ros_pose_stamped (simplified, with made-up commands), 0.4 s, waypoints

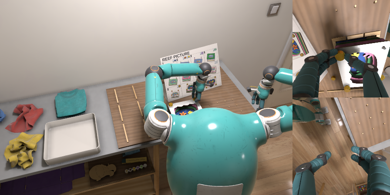R 295 -316 187, -1 1 -100, 99 -13 -1, 49, tips 0 -34 145, 12 32 146, -12 32 146. L 447 -11 104, 0 11 -99, -100 -4 -1, 16, tips 0 16 145, 12 -17 146, -12 -17 146. Base. Camera -611 252 1174, 71 3 -71, 1 -100 -4
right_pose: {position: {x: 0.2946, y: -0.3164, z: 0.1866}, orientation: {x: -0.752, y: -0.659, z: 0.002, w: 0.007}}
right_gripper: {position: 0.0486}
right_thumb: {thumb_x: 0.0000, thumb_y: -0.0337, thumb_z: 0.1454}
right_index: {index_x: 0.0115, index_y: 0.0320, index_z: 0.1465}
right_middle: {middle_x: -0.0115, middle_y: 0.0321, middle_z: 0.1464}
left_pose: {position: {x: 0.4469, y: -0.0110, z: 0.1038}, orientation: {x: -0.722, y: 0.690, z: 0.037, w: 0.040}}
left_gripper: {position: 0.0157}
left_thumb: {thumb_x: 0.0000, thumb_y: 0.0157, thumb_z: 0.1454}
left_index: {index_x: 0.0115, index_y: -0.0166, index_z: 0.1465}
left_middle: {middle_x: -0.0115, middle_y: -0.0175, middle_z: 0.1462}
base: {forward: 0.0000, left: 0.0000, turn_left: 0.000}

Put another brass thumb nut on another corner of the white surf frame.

right_pose: {position: {x: 0.2948, y: -0.3163, z: 0.1870}, orientation: {x: -0.752, y: -0.659, z: 0.002, w: 0.007}}
right_gripper: {position: 0.0488}
right_thumb: {thumb_x: 0.0000, thumb_y: -0.0336, thumb_z: 0.1454}
right_index: {index_x: 0.0115, index_y: 0.0314, index_z: 0.1465}
right_middle: {middle_x: -0.0115, middle_y: 0.0319, middle_z: 0.1465}
left_pose: {position: {x: 0.4475, y: -0.0073, z: 0.1026}, orientation: {x: -0.327, y: 0.943, z: 0.014, w: 0.054}}
left_gripper: {position: 0.0008}
left_thumb: {thumb_x: 0.0000, thumb_y: 0.0028, thumb_z: 0.1403}
left_index: {index_x: 0.0115, index_y: -0.0068, index_z: 0.1432}
left_middle: {middle_x: -0.0115, middle_y: -0.0073, middle_z: 0.1426}
base: {forward: 0.0001, left: -0.0001, turn_left: 0.000}
